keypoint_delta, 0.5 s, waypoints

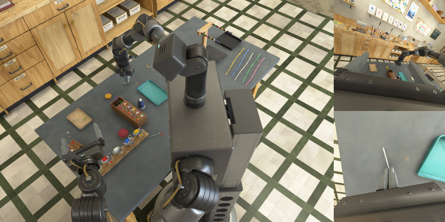R -301 1263 1187, 0 100 0, 96 0 -30, 2. L -335 803 503, -38 7 92, 90 -17 39, 110. Base. Camera 1292, -3 80 60, 100 4 0

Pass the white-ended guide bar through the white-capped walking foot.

R501374378466493507458499518 L501500500 B500500500
